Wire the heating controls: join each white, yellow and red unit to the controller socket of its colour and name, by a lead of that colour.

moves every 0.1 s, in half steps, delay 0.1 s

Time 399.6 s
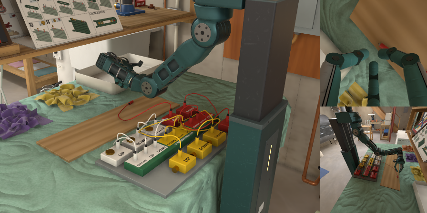C525 R465661659524583550456555429012t500482651i511507650m489506650e497633581

R465536436534500488500t500511496i490494494m510494494
R476556463519498479500t500495503i507504504m492505504
R493558491505496478500t500498501i500500501m499500501
R501538504499498486500t500495503i507504504m493504504
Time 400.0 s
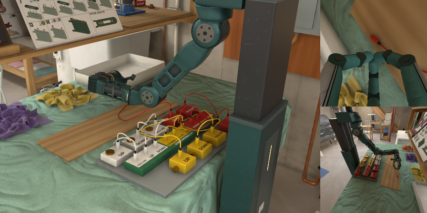C525 R460670651532571563464570438008t500485651i510506650m490506650e494634574

hold
hold
Rt500500501
hold
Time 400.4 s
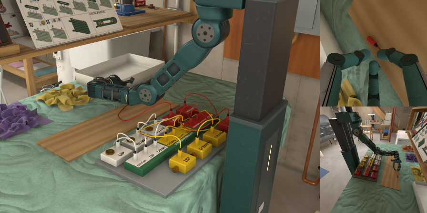C525 R460672651533571562466571438015t500484652i514508652m487508652e493633575

hold
hold
hold
R502502503
R511518517
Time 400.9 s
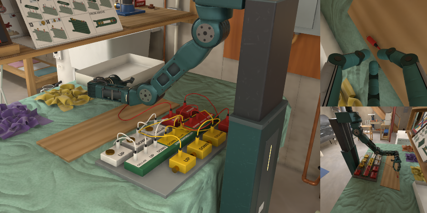C525 R461672652533571562466571438015t500484653i514508652m487508652e493633575

R519536534499498498500
R520542538
R517536535
R513530526
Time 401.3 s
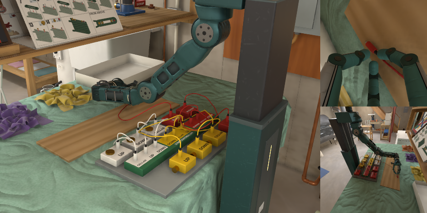C525 R465680659533571562467570437015t500484653i514508652m487508652e493632579

R509524518
R505514509
hold
hold
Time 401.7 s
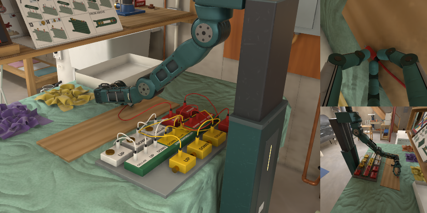C525 R466682661533571562467571437015t500484653i514508652m487507652e492630581

Rt500497500i498499501m501500501
Rt500492500i482489488m518489488
Rt500493500
hold
Ri487493491m513493491
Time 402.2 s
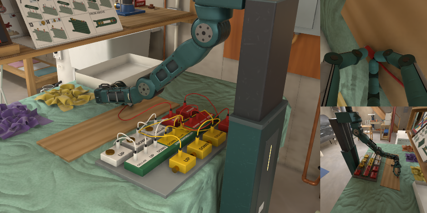C525 R466683661533571562467570437012t500477653i509505649m492505650e493630581

Ri487493492
hold
hold
hold
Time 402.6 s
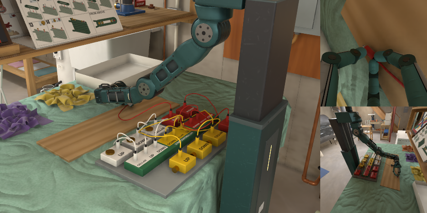C525 R466683661533571562467570437012t500477653i509505649m492505650e493630581

Rm513493492
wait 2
R511470501495510504500
R528442506491524507500
R551436510486536511500
R566448512483540511500
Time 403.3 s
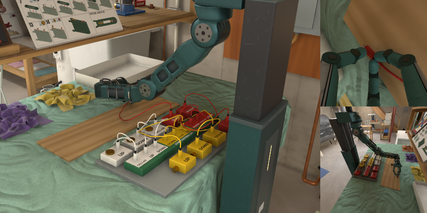C525 R470676661537575555458566438012t500477653i509505649m492505650e495631583

R550470509486528508500
R521488504495512504500
hold
hold
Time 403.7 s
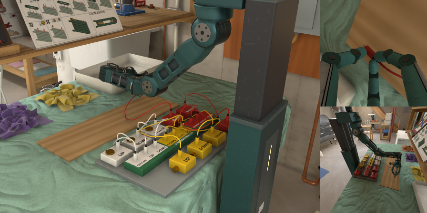C525 R478671663541581543444559442012t500477653i509505649m492505650e496630586

hold
hold
hold
hold
